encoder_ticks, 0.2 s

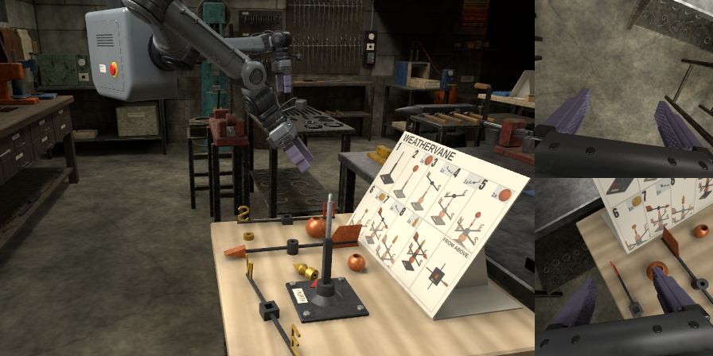R joints 61 140 -99 137 -24 -31 -53, 176 -630 180, 38 -49 -78, -79 -62 0, 80. L joints 85 -19 11 14 -57 -101 -131, 662 -28 295, 3 -7 -100, -42 -91 5, 94. Torso joints 482. Base. Camera -629 -1384 480, 63 71 -30, 75 -66 1
2741,3638,917,3612,1772,1696,1440,80,3018,1834,2179,2203,1398,893,559,94,482,0,0,2048

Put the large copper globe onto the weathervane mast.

2766,3617,833,3600,1832,1587,1460,80,3018,1834,2178,2203,1398,893,559,94,482,0,0,2048
